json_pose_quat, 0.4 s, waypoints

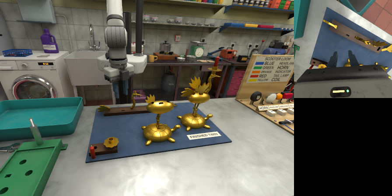R 590 184 149, -7 2 -100, -75 65 7, 34. Camera 1118 340 408, -89 -7 -45, -11 99 5
{"arm": {"position": [0.590, 0.184, 0.149], "rotation": [0.026, 0.415, -0.909, -0.024], "gripper": 0.034}}

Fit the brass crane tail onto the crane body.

{"arm": {"position": [0.564, 0.141, 0.119], "rotation": [0.005, 0.668, -0.744, 0.000]}}
